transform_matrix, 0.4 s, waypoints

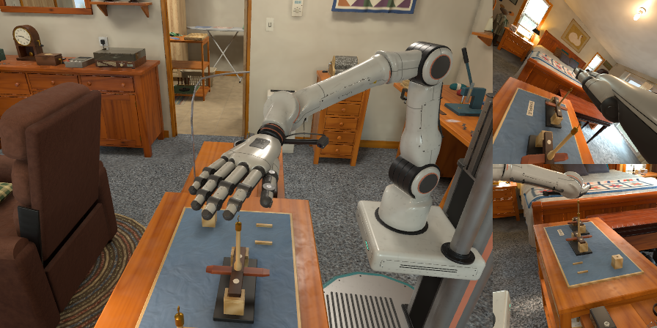R 551 431 1075, 16 44 -88, 31 83 47, 41, tips 79 148 106, 38 204 137, 6 218 145, -25 205 139, -57 174 121. Camera 497 995 1508, 9 -88 -47, -99 -11 2
matrix: -0.937 0.308 0.163 0.551 0.349 0.829 0.437 0.431 -0.001 0.467 -0.884 1.075; gripper: 0.041; thumb: 0.079 0.148 0.106; index: 0.038 0.204 0.137; middle: 0.006 0.218 0.145; ring: -0.025 0.205 0.139; little: -0.057 0.174 0.121

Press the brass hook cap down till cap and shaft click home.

done
